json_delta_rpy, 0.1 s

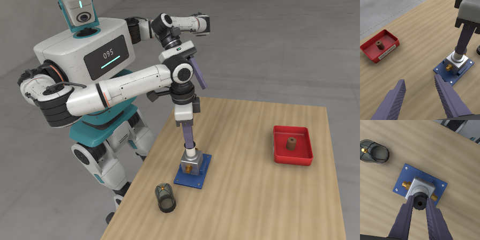R 529 -97 146, 0 0 -100, -51 86 0, 25. L 464 78 219, 60 -24 -77, -37 -93 0, 58. Base. Camera 875 -568 713, -48 61 -63, 84 53 -13

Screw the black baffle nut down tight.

{"right": {"position": {"x": 0.4, "y": -0.3, "z": -0.1}, "rotation": {"roll": 0.0, "pitch": 0.0, "yaw": -12.3}, "grip": 0.11}}
